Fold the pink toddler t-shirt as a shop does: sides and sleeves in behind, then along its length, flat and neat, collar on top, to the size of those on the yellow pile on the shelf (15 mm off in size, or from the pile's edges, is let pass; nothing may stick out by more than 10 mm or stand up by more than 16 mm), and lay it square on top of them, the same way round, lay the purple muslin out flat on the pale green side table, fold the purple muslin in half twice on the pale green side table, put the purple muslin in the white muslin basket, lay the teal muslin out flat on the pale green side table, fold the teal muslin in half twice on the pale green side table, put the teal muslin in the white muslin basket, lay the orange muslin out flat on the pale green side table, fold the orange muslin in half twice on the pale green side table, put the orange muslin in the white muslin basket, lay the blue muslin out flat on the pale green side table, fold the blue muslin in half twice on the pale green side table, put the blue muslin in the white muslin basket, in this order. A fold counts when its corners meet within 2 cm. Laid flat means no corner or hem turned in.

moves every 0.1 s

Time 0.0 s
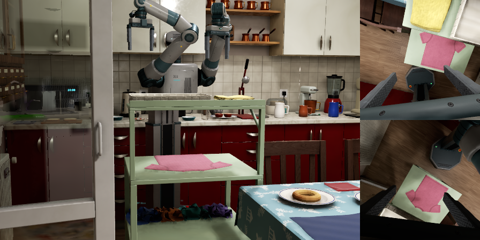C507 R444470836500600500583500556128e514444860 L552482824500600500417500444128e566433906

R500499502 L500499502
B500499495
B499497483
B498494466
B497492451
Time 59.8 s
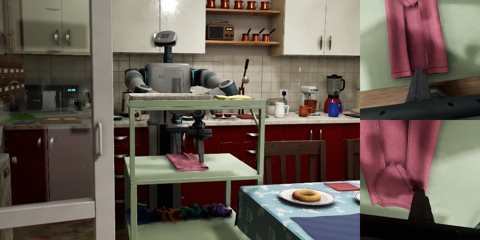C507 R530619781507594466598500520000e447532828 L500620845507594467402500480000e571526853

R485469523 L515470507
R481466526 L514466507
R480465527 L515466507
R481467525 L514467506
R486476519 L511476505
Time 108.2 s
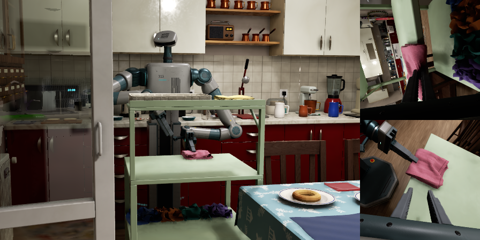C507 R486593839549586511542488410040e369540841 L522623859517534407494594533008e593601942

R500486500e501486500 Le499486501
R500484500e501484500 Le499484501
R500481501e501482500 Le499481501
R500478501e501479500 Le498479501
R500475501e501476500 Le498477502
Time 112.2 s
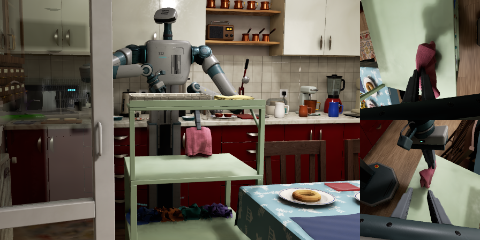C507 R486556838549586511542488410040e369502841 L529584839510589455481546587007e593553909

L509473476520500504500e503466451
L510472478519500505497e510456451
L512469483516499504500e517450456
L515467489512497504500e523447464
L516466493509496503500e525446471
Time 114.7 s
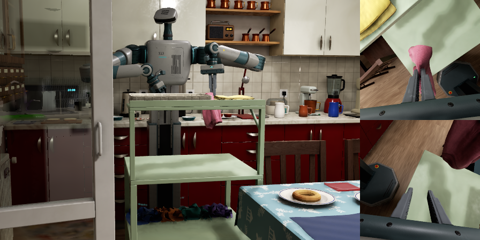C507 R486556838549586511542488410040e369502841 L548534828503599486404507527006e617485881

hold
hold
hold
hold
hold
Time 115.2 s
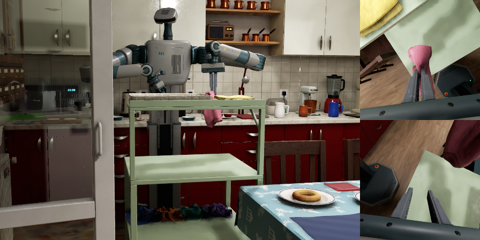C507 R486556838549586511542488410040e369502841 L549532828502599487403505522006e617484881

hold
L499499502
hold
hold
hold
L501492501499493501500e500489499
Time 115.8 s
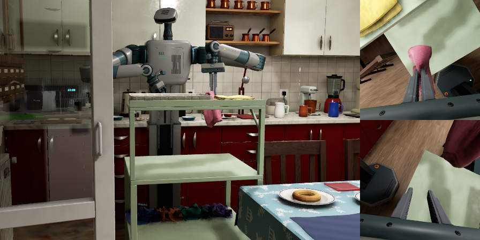C507 R486556838549586511542488410040e369502841 L548532829502599487403505522006e617484881

L503485501499485502500e502480500
L505479501499479502500e505477502
L506477502500477503500
L506477500499477503500
L505477498499478503500
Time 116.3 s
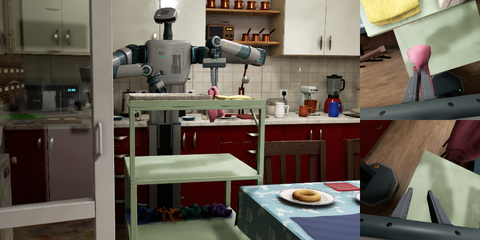C507 R486556838549586511542488410040e369502841 L550525828503599486400502494006e618477882

L505477497498478503500
L504477497498478504500e501483500
Re502501499 L504476497498478504500e503476503
L504476497498478504500e501476502
L504476498498478504500
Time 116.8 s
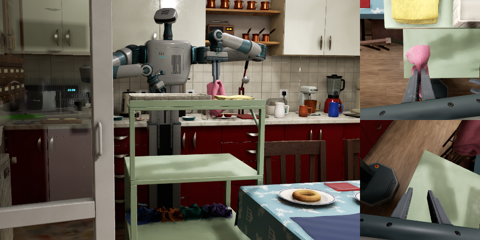C507 R486556838549586511542488410040e369502841 L552516826502599484407496465006e619470883

L504476497498478503500
L504477497498477503500
L504477496498478503500
L503477497498478504500e499481501
L503476497498478504500e500475503
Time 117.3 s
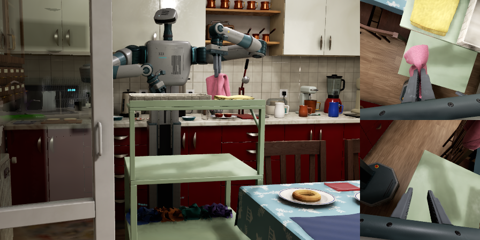C507 R486556838549586511542488410040e369503841 L554507825502598483422491438006e619464883

L504476498498477504500e499474503
L504477497498478503500
L504477497498478503500
L504477497498478503500
L504477496498478504500
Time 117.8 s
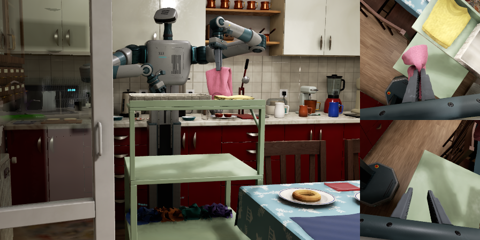C507 R486556838549586511542488410040e369502841 L555498823504598481446486417006e619456884

L504477496497478504500
L504477491495479504500
L505478485493480504500
L505479480491482504500
L505480478490482504500
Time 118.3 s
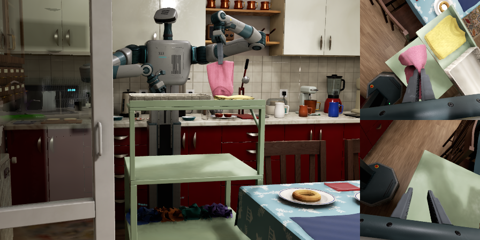C507 R486556838549586511542488410040e369502841 L557489817504597474472476407006e618452884

L505480477489482504500
L505480477489482504500
L505480477489482504500
L505479477489482504500
L505479478489482504500
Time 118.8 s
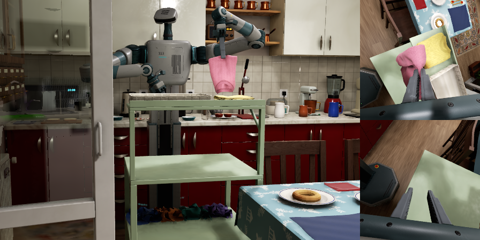C507 R486556838549586511542488410040e369502841 L560482808507592462497462408006e617449884

L505480477489483504500
L506485471487487503500e495496496
L508491464486491501500
L509495459484494500500
L510497456484495500500e497519491
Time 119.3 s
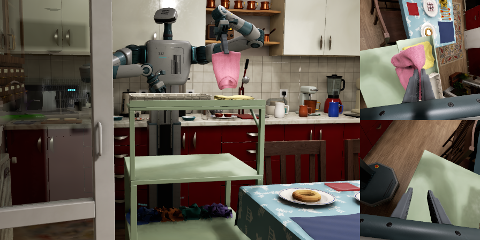C507 R486556838549586511542488410040e369502841 L562477794511584448512447416006e615448882

L510497456483496500500e497520491
L509497458484496500500e497518492
L507498471488497499500
L503498484
hold
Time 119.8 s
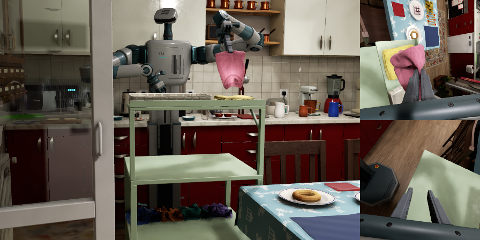C507 R486556838549586511542488410040e369502841 L565477781514575435516434427006e615454880

hold
hold
L500499502
hold
hold
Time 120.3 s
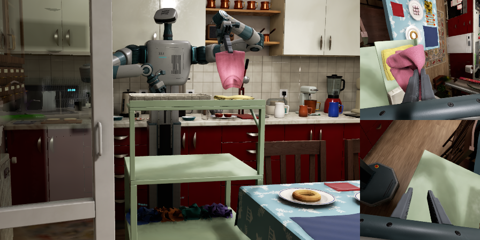C507 R486556838549586511542488410040e369502841 L565477780514575435515433427006e615454880

L500499502
hold
hold
hold
hold
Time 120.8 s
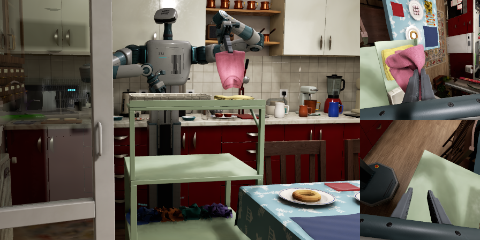C507 R486556838549586511542488410040e369502841 L565477781514575435515433427006e615454880

hold
hold
hold
hold
hold
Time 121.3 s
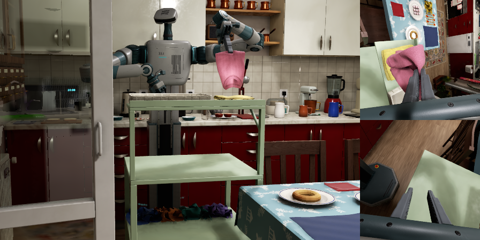C507 R486556838549586511542488410040e369502841 L565477781514575435515433427006e615454880

hold
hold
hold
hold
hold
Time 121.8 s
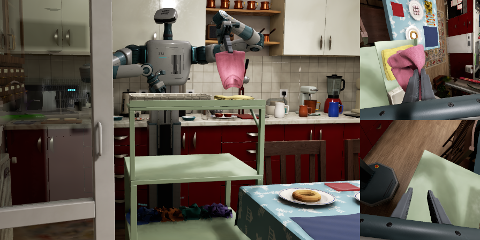C507 R486556838549586511542488410040e369502841 L565477781514575435515433427006e615454880

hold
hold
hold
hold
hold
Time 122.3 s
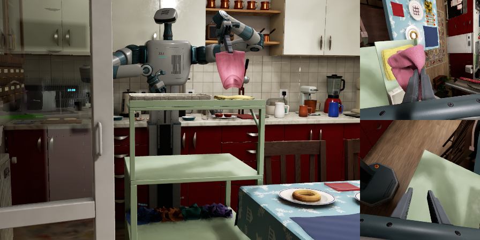C507 R486556838549586511542488410040e369502841 L565477781514575435515433427006e615454880

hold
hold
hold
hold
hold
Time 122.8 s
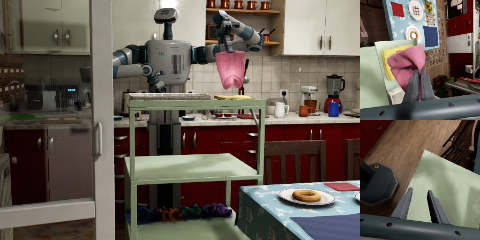C507 R486556838549586511542488410040e369502841 L565477781514575435515433427006e615454880

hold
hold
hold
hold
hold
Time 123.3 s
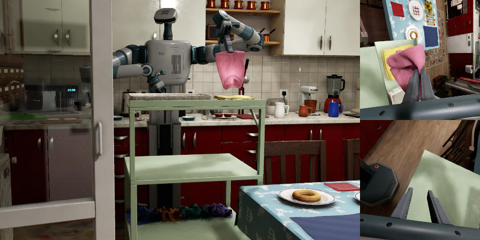C507 R486556838549586511542488410040e369502841 L565477781514575435515433427006e615454880

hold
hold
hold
R504482495498501498508 L500499501500500501500
R507465489497503496500
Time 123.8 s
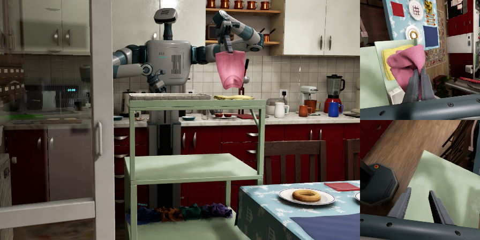C507 R487554838550586510541487410048e369502841 L565477780514575435516434427006e615454880

R510449483496504494500 L500499502501501501500
R511445482496505494500 L500499502501501501500
R511444482496504493500 L500498502501501501500
R511443482496504493500
R511443481497504493500e503476493 L500498501501500501500
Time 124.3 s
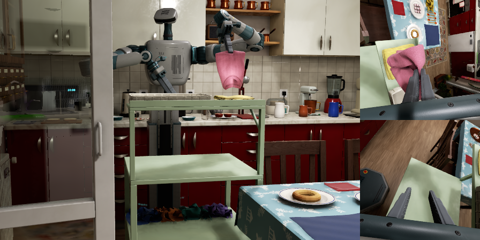C507 R491532830558581502534478409048e369494839 L566477781512576436516435426006e615454880

R511443481497505493500e503475493 L500499502501501501500
R512443481496505493500 L500499502502501501500
R511444482496505493500
R512443482496504493500 L500499501501500501500
R511444482496504493500 L499498501501500501500
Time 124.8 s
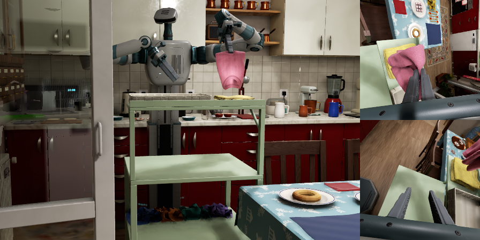C507 R496509822565575495526471408048e371484836 L566477781510577438516437424006e615454880

R511443482496504492500 L499498501501501502500
R512445481496504492500 L499499502502501502500
R519449476496502492500 L500499502503501503500
R527455470496500492500 L500499502504501503500
R533460464495498492500e531489486 L500499502506502504500
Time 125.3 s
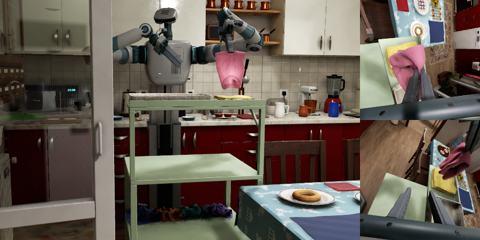C507 R503489812573568489520464409048e376477833 L565477781507580441517440421006e614454879

R536462461495498492500 L500500502506502505500
R536462461495497491500 L500499502507502505500
R536462462495497491500 L500500502507502505500
R535461462494497491500 L499499502507502505500
R536464463495498491500 L499499502506502504500
